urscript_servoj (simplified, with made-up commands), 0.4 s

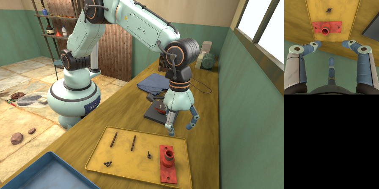R joints 15 31 69 3 60 -93, 596 -156 181, 15 -4 -99, 22 98 -1, 62, tips 0 -39 146, 34 20 146, -34 19 146. Torso joints 148. Base. Camera 609 -510 526, -33 76 -55, 91 42 4
servoj([0.2573, 0.5341, 1.2117, 0.0513, 1.0480, -1.6246])
rq_move(144)
set_thumb([0.000, -0.039, 0.146])
set_index([0.034, 0.020, 0.146])
set_middle([-0.034, 0.019, 0.146])
set_torso([0.148])
set_base([0.000, 0.000, 0.0000])

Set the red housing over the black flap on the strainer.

servoj([0.3078, 0.7488, 0.9716, 0.0655, 1.2196, -1.7258])
rq_move(143)
set_thumb([0.000, -0.040, 0.146])
set_middle([-0.034, 0.020, 0.146])
